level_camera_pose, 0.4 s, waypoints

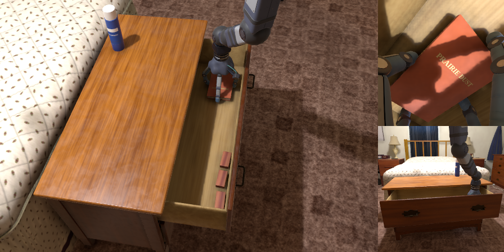R 76 1137 1083, 0 100 0, -98 0 18, 90, tips 0 -55 147, 91 0 145, 0 51 146, -91 0 145. Base. Camera 1158, -4 80 60, 100 5 0
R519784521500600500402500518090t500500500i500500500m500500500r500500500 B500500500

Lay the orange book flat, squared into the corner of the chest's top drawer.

R519786521500600500402500518075t500525495i501500500m500465490r499500500
